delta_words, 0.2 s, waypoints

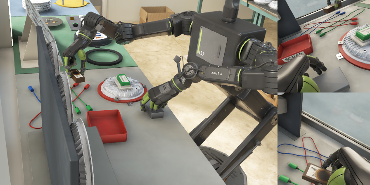R -197 644 1294, 16 95 -29, -87 -1 -49, 18, tips 15 24 125, 16 69 126, 7 45 63, -10 43 56, -22 41 51. L 117 730 1228, -10 94 31, 95 0 31, 62, tips 15 -8 124, 24 -85 126, 6 -86 125, -10 -40 66, -21 -39 60. Base. Camera 1556, 4 48 88, 100 -8 0

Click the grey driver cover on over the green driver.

R right 0 close 15t504517496i502483496m500500500r500500500l501499500 L down 2 tipaway 0 open 1t500500500i500500500m500500500r500500500l500500499
